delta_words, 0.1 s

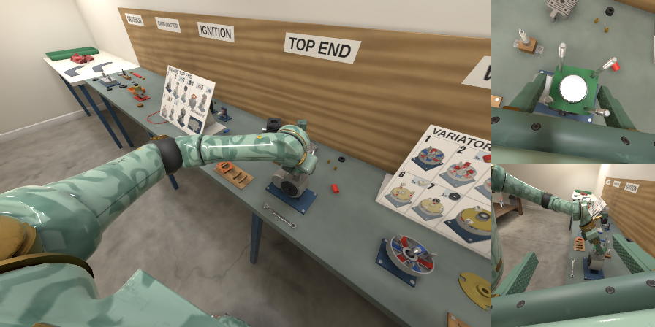R 332 207 72, -77 12 63, 56 -36 75, 110. L 177 402 404, 40 77 49, 78 0 -63, 76. Base. Camera 559, 0 70 71, 100 0 0

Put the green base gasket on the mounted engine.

R right 0 L left 4 up 27 ccw 6 B500500500
